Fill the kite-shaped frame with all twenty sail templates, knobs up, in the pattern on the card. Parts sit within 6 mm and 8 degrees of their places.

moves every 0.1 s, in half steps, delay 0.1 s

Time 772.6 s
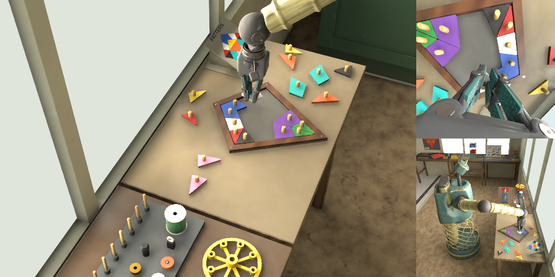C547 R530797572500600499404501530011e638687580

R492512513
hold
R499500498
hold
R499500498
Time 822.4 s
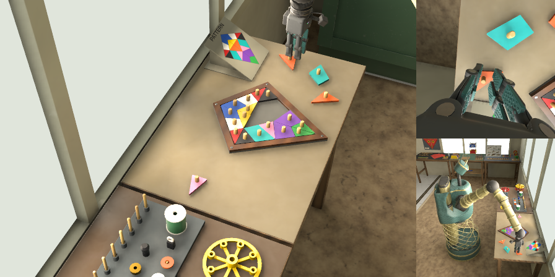C547 R570802626499600500451500413024e607662545

R492488433500464500500e522468478
R486498412500452500500e522464473
R484500398500444500500e523462469
R482496388500438500500e522462467
R480496386499438498500e520466468
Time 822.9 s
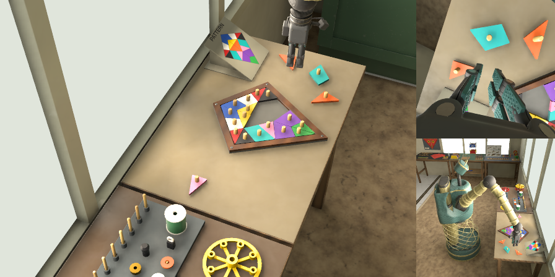C547 R567798607499600500485500401024e612653537

R480498388499438498500
R478500387498438501500
R476498388498438501500
R478498387500438500500e512480475
R477500391500440500500e509482478
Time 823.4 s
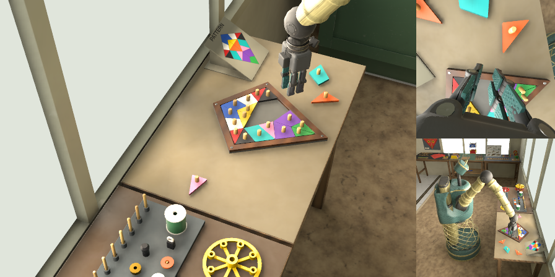C547 R561798576499600500543501410024e616645528

R477500398498444501500e504488482
R481506415498456501500e500494487
R486514435498466501500
R491516463498480501500
R496512482497490499500
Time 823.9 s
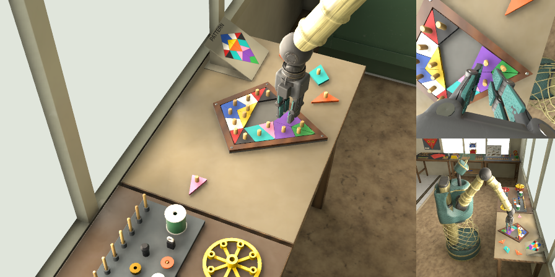C547 R555799551499600501579501439024e616642522

R498506494
R499502498500500500500
hold
hold
hold
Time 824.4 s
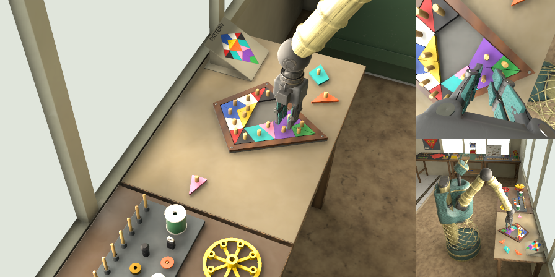C547 R555801548500600500582501443024e614642522

hold
R500500500
hold
R501500502
hold
R500500500
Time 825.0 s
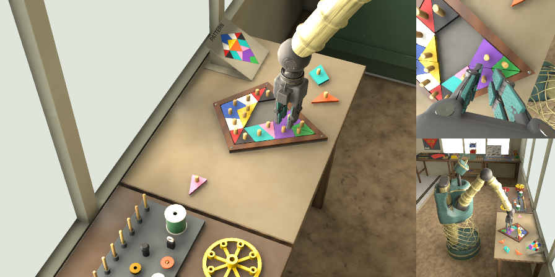C547 R555801549500600500582500443024e614643522

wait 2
R500502500500496500500
R501504502500492500500
R501504502501490502500
R501504502501490502500
R500510500
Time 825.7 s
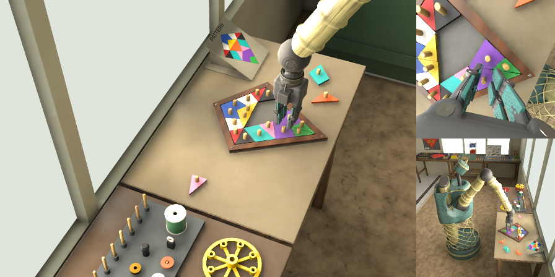C547 R555802549499600500585501447024e614643524

R500516500500498500500
R500520500
R502520499500500500483
R499514498
R499506498
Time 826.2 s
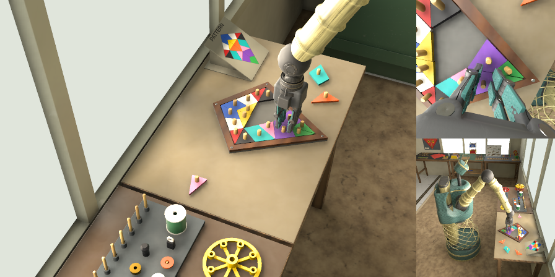C547 R555807550499600500586501449024e612645525

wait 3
R500500500500500500496
hold
hold
R500486500
R500472500
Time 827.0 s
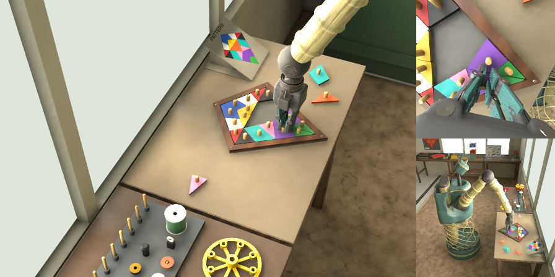C547 R555807549499600500586501449011e611646526

R499462498e528482497
R499462498e528484497
R500478500e516490497
R500492500499498498500e503498497
Re497502499
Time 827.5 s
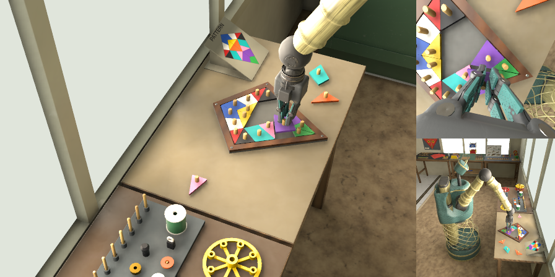C547 R555800549499600500586501449011e617642524

hold
hold
hold
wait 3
R500514500
R500526500501502502500
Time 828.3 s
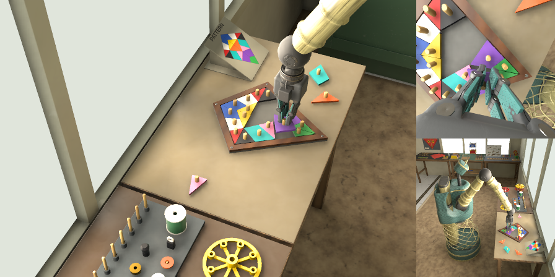C547 R555800550499600500587500450011e617642524

R500526500
R502518499
R501514497
R499512498
R500510500
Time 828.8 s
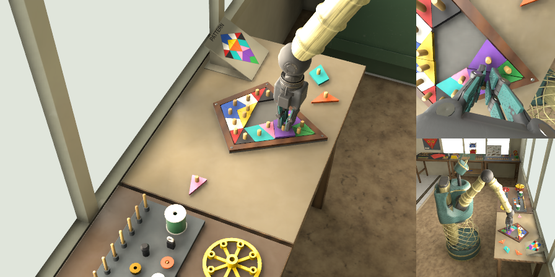C547 R555806549499600500586501449011e613645525

R500506500
R502504499
hold
hold
R500500500
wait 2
R500500500500500500510
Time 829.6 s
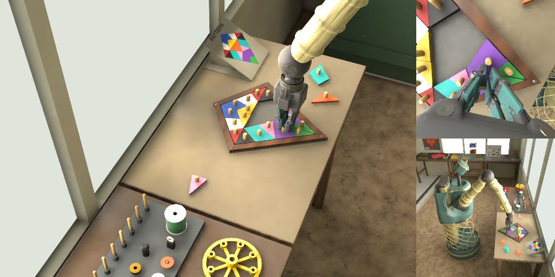C547 R555807550499600500586501449011e611646526

R500500500500500500507
hold
hold
hold
hold
R499482498
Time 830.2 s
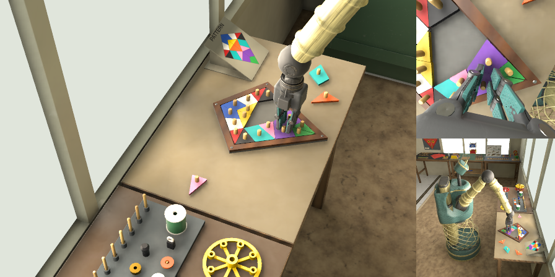C547 R555807550499600500586501449018e611646526

R500466500
R502460506500502500500e530482496
R505466515500508500506e528486501
R509482539500522500500e517494505
R513494563500538500500e505504513
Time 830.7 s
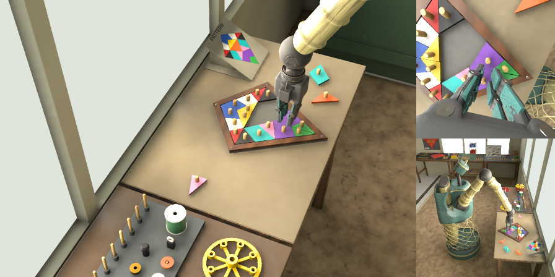C547 R555800551499600500585501447021e617642525

R519500586500552500500e499512522
R523500604499560498500e496516525
R523500610499564498500e491520524
R523500610502566499500e489520523
R523500610502566499500
